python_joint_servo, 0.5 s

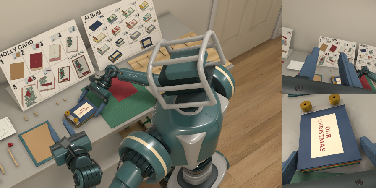R joints 43 13 -37 58 -96 68 -73, 565 -18 837, 7 80 -59, 100 -8 0, 110. L joints 8 60 78 138 -76 87 18, 272 358 1326, 93 -35 -7, -35 -94 1, 36. Torso joints 413. Base. Camera -358 760 2287, 40 -52 -75, -78 -62 1
right.servo_j([0.752, 0.234, -0.653, 1.017, -1.680, 1.195, -1.279])
right.gripper.move(0.110)
left.servo_j([0.138, 1.039, 1.364, 2.412, -1.319, 1.522, 0.307])
left.gripper.move(0.036)
torso.move(0.413)
base.move(0.000, 0.000, 0.000)

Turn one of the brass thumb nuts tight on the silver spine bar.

right.gripper.move(0.085)
